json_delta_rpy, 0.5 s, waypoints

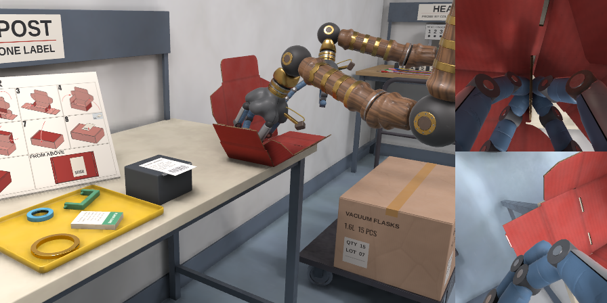R 601 -248 947, -15 40 -91, 89 46 5, 195, tips 0 -147 156, -25 0 112, 0 139 161, 17 0 147. L 673 127 909, 52 7 -85, -70 60 -38, 5, tips 0 13 177, 12 -1 178, 1 -12 178, -12 0 178. Base. Camera -36 1197 1264, 56 -78 -29, -81 -59 0

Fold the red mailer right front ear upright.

{"right": {"position": {"x": 17.2, "y": 32.3, "z": -6.5}, "rotation": {"roll": 13.2, "pitch": 5.8, "yaw": -14.4}, "index": {"index_x": -0.5, "index_y": 0.0, "index_z": 1.3}, "middle": {"middle_x": 0.0, "middle_y": 0.3, "middle_z": -0.2}, "ring": {"ring_x": 3.8, "ring_y": 0.0, "ring_z": -4.6}}, "left": {"position": {"x": 0.2, "y": 0.7, "z": -2.4}, "rotation": {"roll": 0.0, "pitch": 0.2, "yaw": 0.0}, "grip": 0.00, "thumb": {"thumb_x": 2.0, "thumb_y": -5.2, "thumb_z": -2.8}, "index": {"index_x": -6.1, "index_y": 1.9, "index_z": -3.1}, "middle": {"middle_x": -1.9, "middle_y": 13.9, "middle_z": -8.0}, "ring": {"ring_x": 7.7, "ring_y": -4.2, "ring_z": -4.1}}}
